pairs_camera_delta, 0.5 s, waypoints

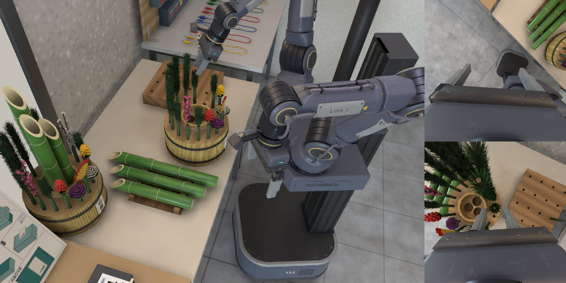R -52 -272 1375, -46 66 59, -23 -73 65, 38. L 118 76 892, -6 68 73, -31 -71 63, 110. Base. Camera 1142, 3 -67 -74

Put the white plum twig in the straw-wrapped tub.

R: position x=+16 y=-70 z=+19 rotation rx=+0.3 ry=+5.1 rz=+1.0 grip=+12 | L: position x=+0 y=+0 z=+0 | base forward=+0 left=+0 turn_left=+0.0
